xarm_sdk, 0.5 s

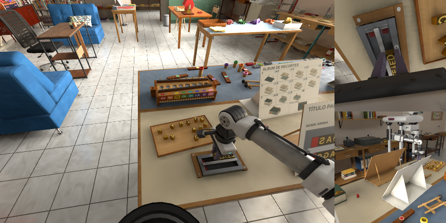R 532 -259 60, 1 0 -100, 100 1 1, 20. Base. Head -8 43. Camera 252 -12 601, 72 -10 -69, -14 -99 0
arm.set_servo_cartesian([531.5, -258.6, 60.4, 179.6, 0.1, 90.7])
arm.set_gripper_position(156)
base.move(0.0, 0.0, 0.0)
head.move(-8.1, 43.3)

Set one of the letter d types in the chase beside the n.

arm.set_servo_cartesian([529.5, -259.4, 40.4, 179.6, 0.1, 90.7])
arm.set_gripper_position(0)
base.move(0.0, 0.1, 0.0)
